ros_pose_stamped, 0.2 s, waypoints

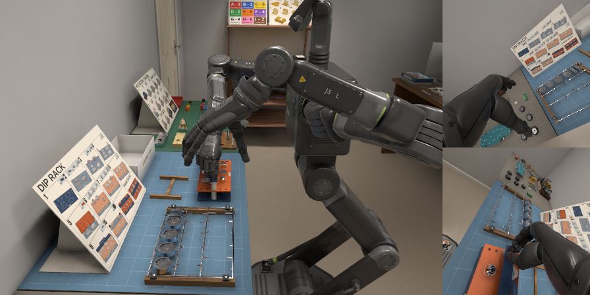R 340 77 108, 0 -1 -100, 25 97 0, 10, tips 21 33 124, 20 63 125, 4 53 125, -10 42 62, -21 41 56. L 305 473 370, 0 0 -100, -100 0 0, 96, tips 15 12 123, 21 -106 124, 4 -106 125, -13 -107 122, -28 -104 102. Base. Camera 273 1121 687, 3 -91 -42, -100 -4 0
right_pose: {position: {x: 0.3401, y: 0.0773, z: 0.1077}, orientation: {x: 0.124, y: 0.992, z: -0.003, w: 0.002}}
right_gripper: {position: 0.0104}
right_thumb: {thumb_x: 0.0208, thumb_y: 0.0326, thumb_z: 0.1242}
right_index: {index_x: 0.0198, index_y: 0.0628, index_z: 0.1251}
right_middle: {middle_x: 0.0045, middle_y: 0.0533, middle_z: 0.1246}
right_ring: {ring_x: -0.0095, ring_y: 0.0419, ring_z: 0.0622}
right_little: {little_x: -0.0215, little_y: 0.0410, little_z: 0.0560}
left_pose: {position: {x: 0.3048, y: 0.4731, z: 0.3703}, orientation: {x: -0.708, y: 0.707, z: -0.002, w: 0.001}}
left_gripper: {position: 0.0960}
left_thumb: {thumb_x: 0.0150, thumb_y: 0.0120, thumb_z: 0.1231}
left_index: {index_x: 0.0211, index_y: -0.1056, index_z: 0.1242}
left_middle: {middle_x: 0.0040, middle_y: -0.1062, middle_z: 0.1253}
left_ring: {ring_x: -0.0126, ring_y: -0.1069, ring_z: 0.1215}
left_little: {little_x: -0.0282, little_y: -0.1044, little_z: 0.1022}
base: {forward: 0.0000, left: 0.0000, turn_left: 0.000}

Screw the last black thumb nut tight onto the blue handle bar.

right_pose: {position: {x: 0.3398, y: 0.0776, z: 0.1078}, orientation: {x: 0.124, y: 0.992, z: -0.003, w: 0.002}}
right_gripper: {position: 0.0174}
right_thumb: {thumb_x: 0.0214, thumb_y: 0.0289, thumb_z: 0.1242}
right_index: {index_x: 0.0227, index_y: 0.0658, index_z: 0.1251}
right_middle: {middle_x: 0.0005, middle_y: 0.0573, middle_z: 0.1256}
right_ring: {ring_x: -0.0096, ring_y: 0.0419, ring_z: 0.0624}
right_little: {little_x: -0.0210, little_y: 0.0410, little_z: 0.0552}
left_pose: {position: {x: 0.3045, y: 0.4733, z: 0.3704}, orientation: {x: -0.708, y: 0.707, z: -0.002, w: 0.001}}
base: {forward: 0.0000, left: -0.0001, turn_left: 0.000}
